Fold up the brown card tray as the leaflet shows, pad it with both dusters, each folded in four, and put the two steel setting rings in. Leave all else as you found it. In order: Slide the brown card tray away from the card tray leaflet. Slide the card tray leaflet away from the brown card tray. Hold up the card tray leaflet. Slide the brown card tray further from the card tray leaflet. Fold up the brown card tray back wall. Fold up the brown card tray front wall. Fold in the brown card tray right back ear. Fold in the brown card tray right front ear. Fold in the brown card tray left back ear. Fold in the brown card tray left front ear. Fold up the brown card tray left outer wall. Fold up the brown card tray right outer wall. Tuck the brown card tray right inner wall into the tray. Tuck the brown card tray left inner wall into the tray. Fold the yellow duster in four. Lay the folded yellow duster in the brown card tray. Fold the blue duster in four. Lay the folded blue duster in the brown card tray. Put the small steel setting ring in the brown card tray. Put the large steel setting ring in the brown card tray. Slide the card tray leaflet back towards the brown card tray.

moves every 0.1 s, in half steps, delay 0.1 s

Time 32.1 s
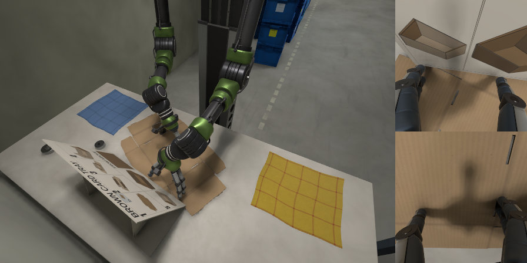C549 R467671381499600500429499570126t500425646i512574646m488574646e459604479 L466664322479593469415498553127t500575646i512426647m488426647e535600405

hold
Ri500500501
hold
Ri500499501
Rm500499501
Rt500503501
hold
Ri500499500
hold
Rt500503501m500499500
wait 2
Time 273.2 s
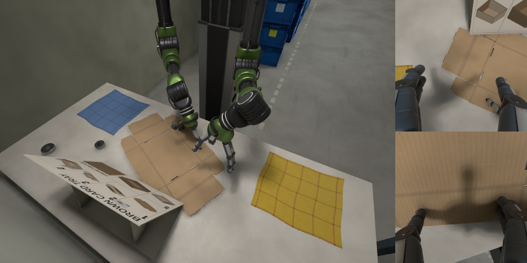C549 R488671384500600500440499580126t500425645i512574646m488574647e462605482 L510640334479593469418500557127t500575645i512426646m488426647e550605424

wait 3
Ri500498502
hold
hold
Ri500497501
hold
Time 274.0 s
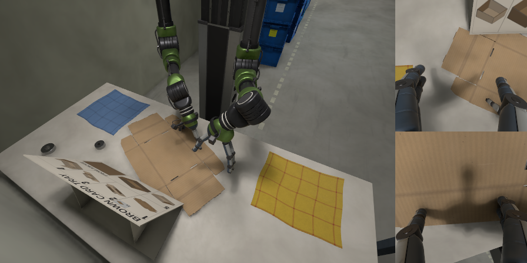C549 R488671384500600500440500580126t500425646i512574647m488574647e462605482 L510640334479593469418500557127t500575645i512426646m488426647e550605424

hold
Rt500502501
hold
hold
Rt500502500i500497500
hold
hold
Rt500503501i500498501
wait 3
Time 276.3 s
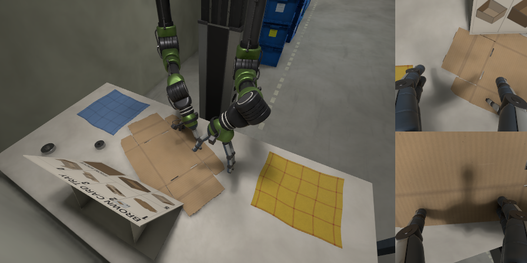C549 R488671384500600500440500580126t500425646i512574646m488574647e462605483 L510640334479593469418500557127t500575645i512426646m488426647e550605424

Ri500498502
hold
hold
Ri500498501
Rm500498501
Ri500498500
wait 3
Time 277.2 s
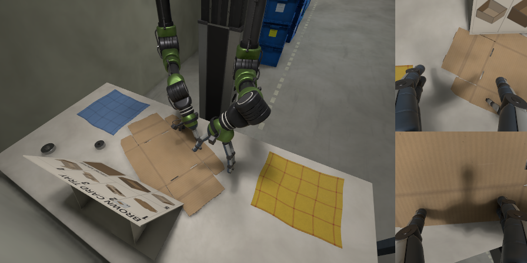C549 R488671384500600500440500580126t500425646i512574647m488574647e462605482 L510640334479593469418500557127t500575645i512426646m488426647e550605424

hold
Rt500502501
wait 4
Ri500498500
hold
hold
Ri500498501
hold
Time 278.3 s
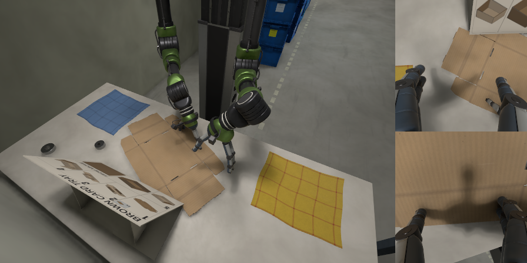C549 R488671384500600500440500580126t500425646i512574646m488574647e462605483 L510640334479593469418500557127t500575645i512426646m488426647e550605424

Rt500503500m500498500
hold
hold
Rt500503501m500498501
hold
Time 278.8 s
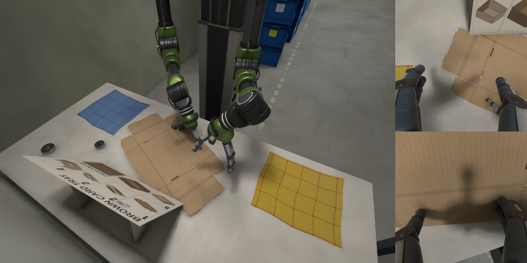C549 R488671384500600500440499580126t500425645i512574646m488574646e462605482 L510640334479593469418500557127t500575645i512426646m488426647e550605424

Rt500503502
hold
hold
Ri500498502
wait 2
Rt500502502i500497501
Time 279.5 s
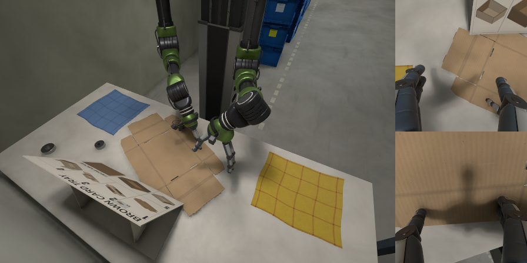C549 R488671384500600500440499580126t500425645i512574647m488574646e462605482 L510640334479593469418500557127t500575645i512426646m488426647e550605424

Rm500498502
hold
hold
Ri500498500
Rt500502500m500498500
hold
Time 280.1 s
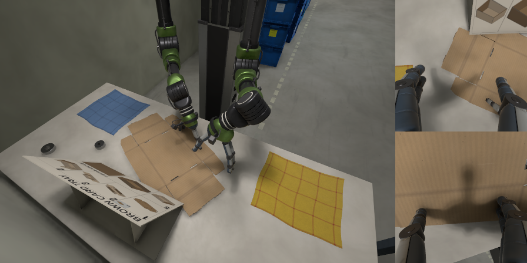C549 R488671384500600500440500580126t500425646i512574647m488574647e462605483 L510640334479593469418500557127t500575645i512426646m488426647e550605424

hold
hold
hold
hold
hold
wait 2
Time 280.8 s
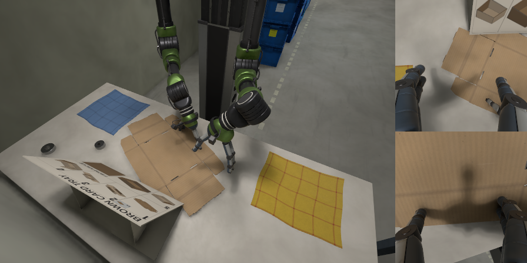C549 R488671384500600500440500580126t500425645i512574646m488574647e462605482 L510640334479593469418500557127t500575645i512426646m488426647e550605424

Ri500498501
hold
hold
hold
Rt500503501
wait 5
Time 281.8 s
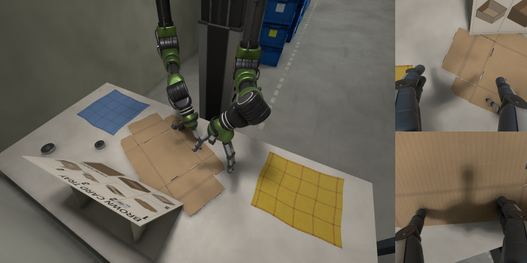C549 R488671384500600500440500580126t500425645i512574646m488574647e462605482 L510640334479593469418500557127t500575645i512426646m488426647e550605424

hold
hold
hold
hold
hold
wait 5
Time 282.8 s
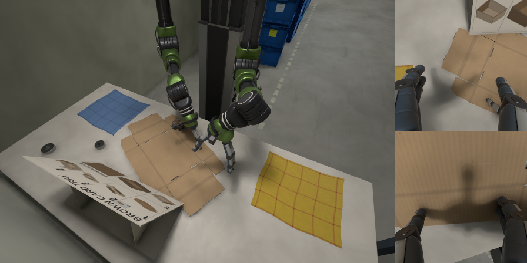C549 R488671384500600500440500580126t500425645i512574646m488574647e462605482 L510640334479593469418500557127t500575645i512426646m488426647e550605424

hold
hold
Rt500502502
hold
Ri500499501
Rt500502501
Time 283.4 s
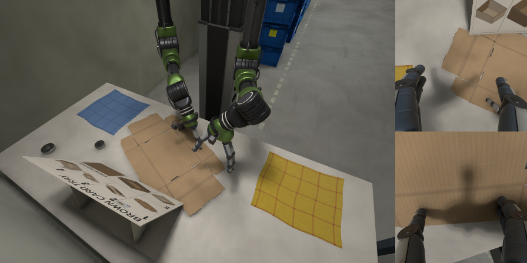C549 R488671384500600500440500580126t500425646i512574647m488574647e462605483 L510640334479593469418500557127t500575645i512426646m488426647e550605424

hold
Rt500502500
hold
hold
hold
hold
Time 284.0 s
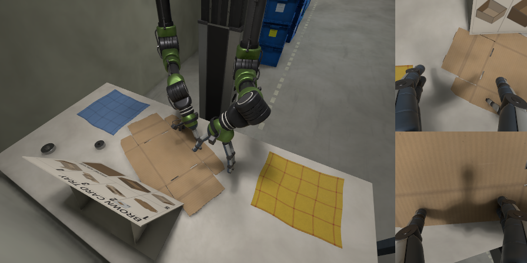C549 R488671384500600500440500580126t500425645i512574647m488574647e462605482 L510640334479593469418500557127t500575645i512426646m488426647e550605424

hold
hold
hold
hold
hold
Ri500498500
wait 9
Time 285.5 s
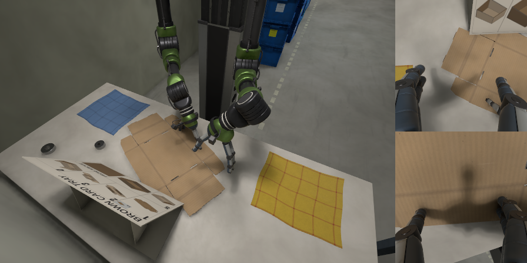C549 R488671384500600500440500580126t500425645i512574646m488574647e462605482 L510640334479593469418500557127t500575645i512426646m488426647e550605424

Ri500499501
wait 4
Ri500498501
hold
hold
hold
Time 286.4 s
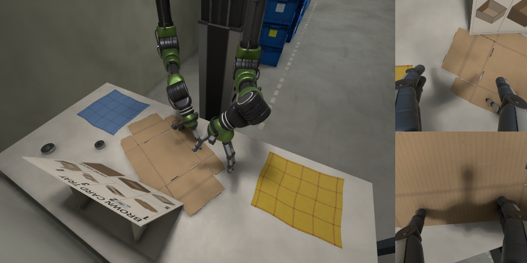C549 R488671384500600500440499580126t500425645i512574647m488574647e462605482 L510640334479593469418500557127t500575645i512426646m488426647e550605424

Rt500503501
hold
hold
hold
hold
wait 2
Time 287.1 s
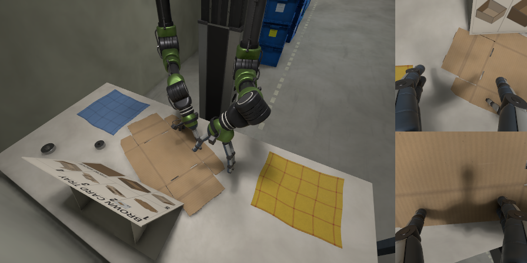C549 R488671384500600500440499580126t500425645i512574647m488574647e462605482 L510640334479593469418500557127t500575645i512426646m488426647e550605424

hold
hold
Rt500502502
hold
Ri500498500
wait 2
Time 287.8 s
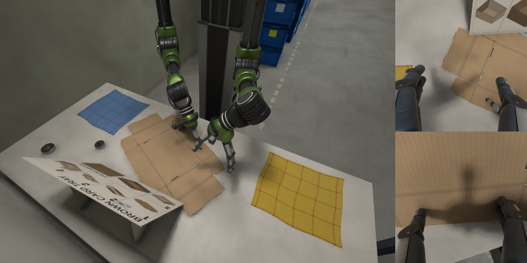C549 R488671384500600500440500580126t500425646i512574646m488574647e462605483 L510640334479593469418500557127t500575645i512426646m488426647e550605424

Rt500503500
hold
hold
Ri500498501
hold
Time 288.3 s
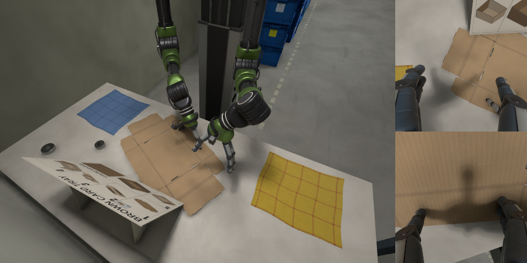C549 R488671384500600500440500580126t500425645i512574646m488574647e462605483 L510640334479593469418500557127t500575645i512426646m488426647e550605424

hold
hold
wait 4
Rt500502502i500497502
hold
hold
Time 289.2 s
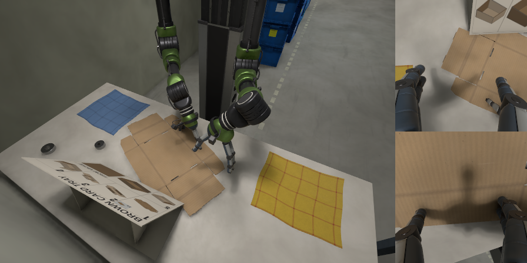C549 R488671384500600500440500580126t500425646i512574647m488574647e462605483 L510640334479593469418500557127t500575645i512426646m488426647e550605424

hold
Rt500503501
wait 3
Ri500498501
Rt500502500i500498500
hold
hold
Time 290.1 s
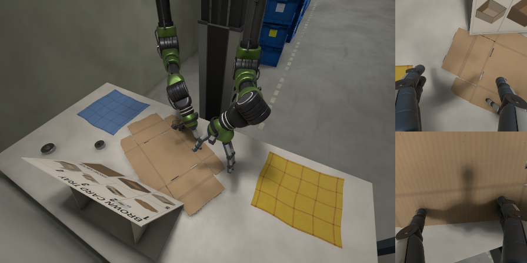C549 R488671384500600500440500580126t500425646i512574647m488574647e462605483 L510640334479593469418500557127t500575645i512426646m488426647e550605424

hold
hold
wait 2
Rt500503502
hold
hold
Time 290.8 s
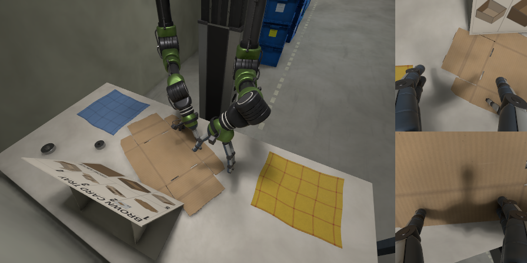C549 R488671384500600500440499580126t500425645i512574646m488574647e462605482 L510640334479593469418500557127t500575645i512426646m488426647e550605424

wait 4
Ri500498501
hold
hold
Rt500503501
hold
hold
Ri500497502
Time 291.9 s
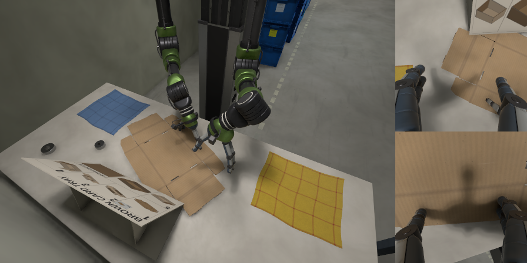C549 R488671384500600500440500580126t500425646i512574647m488574647e462605483 L510640334479593469418500557127t500575645i512426646m488426647e550605424

hold
hold
Ri500497501
hold
hold
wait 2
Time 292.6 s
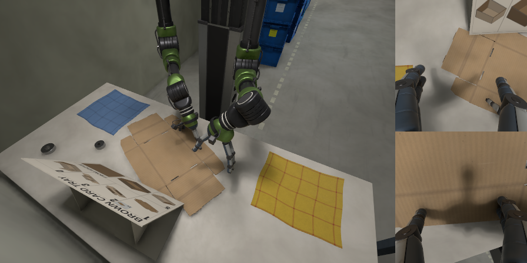C549 R488671384500600500440500580126t500425646i512574647m488574647e462605482 L510640334479593469418500557127t500575645i512426646m488426647e550605424

hold
Rt500502501
hold
Ri500498500
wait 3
Rt500503501
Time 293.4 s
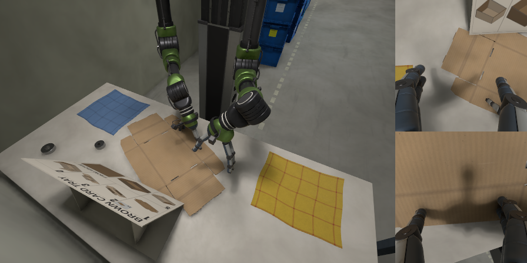C549 R488671384500600500440500580126t500425645i512574646m488574647e462605483 L510640334479593469418500557127t500575645i512426646m488426647e550605424

hold
Ri500498501
hold
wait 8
Ri500498502
hold
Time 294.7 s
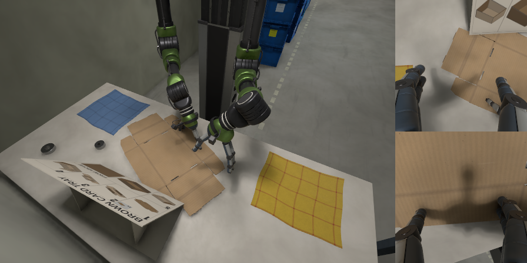C549 R488671384500600500440500580126t500425645i512574647m488574647e462605482 L510640334479593469418500557127t500575645i512426646m488426647e550605424

hold
hold
hold
Ri500498500
hold
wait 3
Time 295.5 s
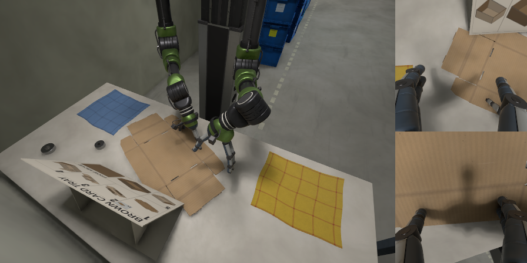C549 R488671384500600500440500580126t500425645i512574647m488574647e462605482 L510640334479593469418500557127t500575645i512426646m488426647e550605424

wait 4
Ri500497500
Rt500502502
hold
Ri500498501
Rt500502501
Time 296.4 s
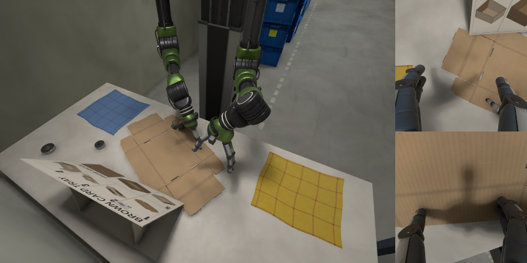C549 R488671384500600500440500580126t500425646i512573646m488574647e462605483 L510640334479593469418500557127t500575645i512426646m488426647e550605424

hold
Rt500502500i500499501
hold
Ri500499501
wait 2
Ri500499501
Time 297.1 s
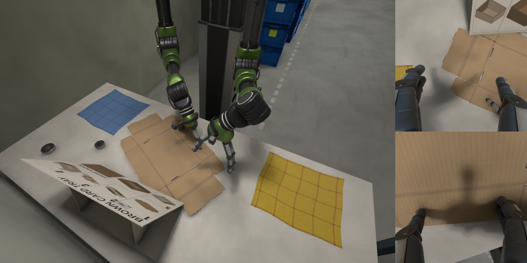C549 R488671384500600500440499580126t500425645i512574647m488574647e462605482 L510640334479593469418500557127t500575645i512426646m488426647e550605424

hold
hold
hold
hold
Ri500499500
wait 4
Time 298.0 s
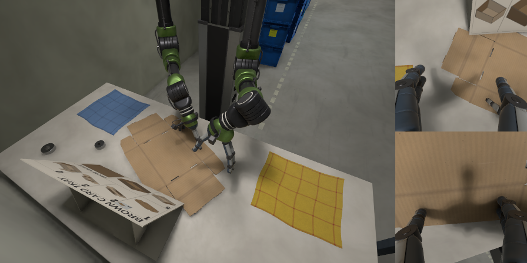C549 R488671384500600500440500580126t500425645i512574647m488574647e462605482 L510640334479593469418500557127t500575645i512426646m488426647e550605424

Ri500499500
Ri500499500
Ri500499500
Ri500500501
Ri500500501
Ri500499500
Ri500499500
Rt500503500
hold
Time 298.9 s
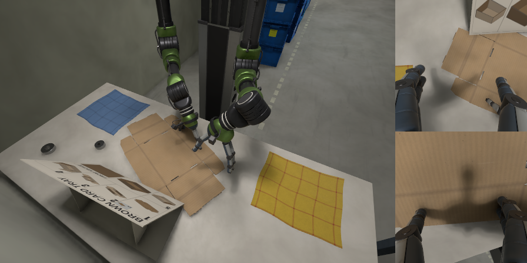C549 R488671384500600500440500580126t500425645i512574647m488574647e462605482 L510640334479593469418500557127t500575645i512426646m488426647e550605424

hold
Rt500502501m500498501
Ri500499500
Rt500502502
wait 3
Ri500499501
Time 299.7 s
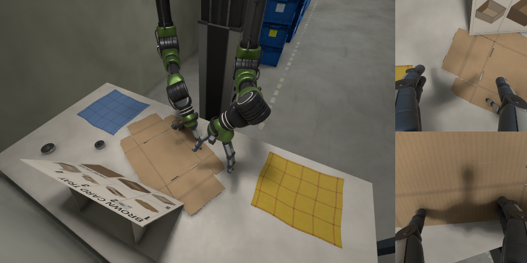C549 R488671384500600500440500580126t500425646i512574646m488574647e462605483 L510640334479593469418500557127t500575645i512426646m488426647e550605424

hold
hold
Rm500497501
Ri500498501
hold
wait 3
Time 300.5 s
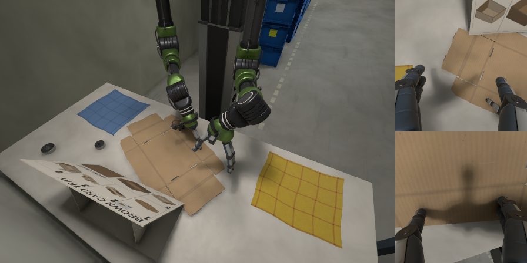C549 R488671384500600500440500580126t500425646i512574646m488574647e462605483 L510640334479593469418500557127t500575645i512426646m488426647e550605424

hold
hold
hold
hold
hold
hold
Ri500498500
hold
hold
Rt500502501i500498501
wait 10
Rt500502500
hold
Ri500497501
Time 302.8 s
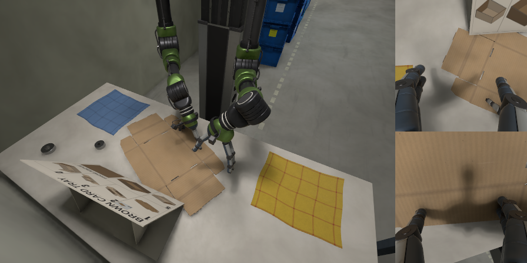C549 R488671384500600500440500580126t500425645i512574646m488574647e462605483 L510640334479593469418500557127t500575645i512426646m488426647e550605424

hold
hold
hold
Rt500503502
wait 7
Ri500498501
hold
Ri500498502
hold
hold
hold
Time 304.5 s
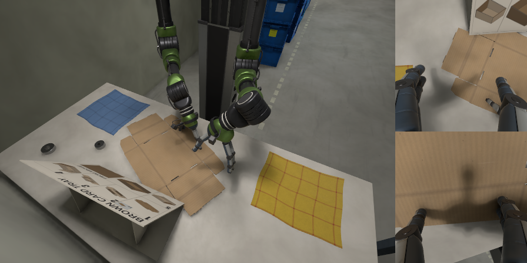C549 R488671384500600500440500580126t500425646i512574647m488574647e462605482 L510640334479593469418500557127t500575645i512426646m488426647e550605424

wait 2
Ri500498500
hold
Rm500498502
hold
Ri500497501
Rm500497501
hold
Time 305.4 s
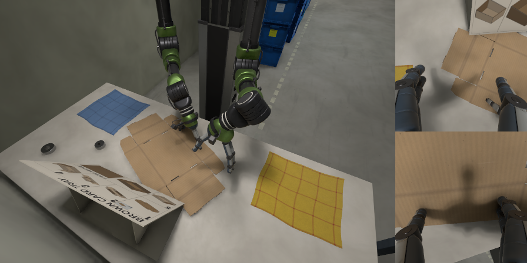C549 R488671384500600500440500580126t500425646i512574647m488574647e462605482 L510640334479593469418500557127t500575645i512426646m488426647e550605424

Rm500497500
hold
Ri500498500
hold
hold
Ri500498501
hold
hold
Rt500502500
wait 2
Rt500502501
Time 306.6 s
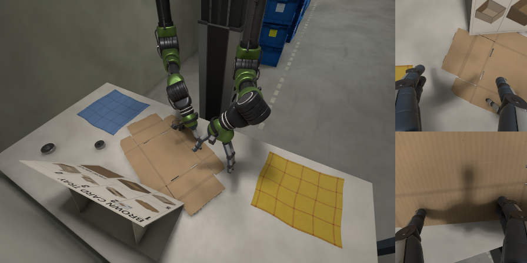C549 R488671384500600500440499580126t500425645i512574646m488574646e462605483 L510640334479593469418500557127t500575645i512426646m488426647e550605424

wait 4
Rt500502502i500498502
hold
hold
Ri500498501
hold
Rt500502500i500498500
